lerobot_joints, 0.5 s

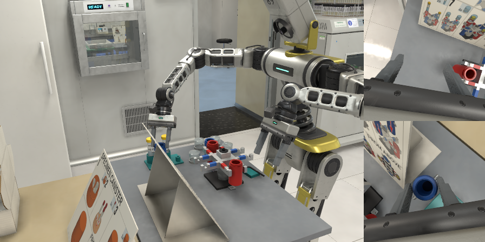R joints 92 39 -114 79 -74 40 -20, 575 -160 139, 29 38 -88, 80 -60 1, 50. L joints 83 77 -84 142 -114 81 69, 364 262 232, 41 2 -91, 6 -100 0, 80. Torso joints 473. Base. Camera 959 1025 722, -35 -86 -36, -92 39 -3
{"right_j1.pos": 92.1, "right_j2.pos": 38.6, "right_j3.pos": -114.1, "right_j4.pos": 79.4, "right_j5.pos": -74.0, "right_j6.pos": 40.4, "right_j7.pos": -20.2, "right_grip.pos": 45, "left_j1.pos": 83.2, "left_j2.pos": 77.4, "left_j3.pos": -84.1, "left_j4.pos": 141.7, "left_j5.pos": -114.3, "left_j6.pos": 81.4, "left_j7.pos": 69.1, "left_grip.pos": 73, "t1.pos": 473.3, "forward.pos": 0.0, "left.pos": 0.0, "turn_left.pos": 0.0}

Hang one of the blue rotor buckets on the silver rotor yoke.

{"right_j1.pos": 109.3, "right_j2.pos": 42.3, "right_j3.pos": -125.0, "right_j4.pos": 100.6, "right_j5.pos": -93.6, "right_j6.pos": 39.9, "right_j7.pos": 27.7, "right_grip.pos": 36, "left_j1.pos": 83.3, "left_j2.pos": 77.5, "left_j3.pos": -84.0, "left_j4.pos": 141.8, "left_j5.pos": -114.1, "left_j6.pos": 81.5, "left_j7.pos": 69.1, "left_grip.pos": 73, "t1.pos": 472.6, "forward.pos": 0.1, "left.pos": 0.2, "turn_left.pos": 0.0}
